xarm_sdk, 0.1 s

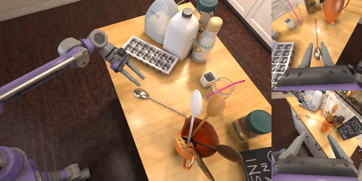R 364 -172 384, 62 54 -58, 75 -63 21, 80. L 637 259 135, 51 -60 -62, -77 -64 0, 28. Camera 503 -85 791, 14 42 -90, 94 -35 -2
right.set_servo_cartesian([364.1, -172.1, 383.8, 160.2, -52.2, 65.7])
right.set_gripper_position(850)
left.set_servo_cartesian([637.3, 259.3, 134.8, -180.0, -52.0, -50.2])
left.set_gripper_position(295)

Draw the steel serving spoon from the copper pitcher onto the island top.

finish()
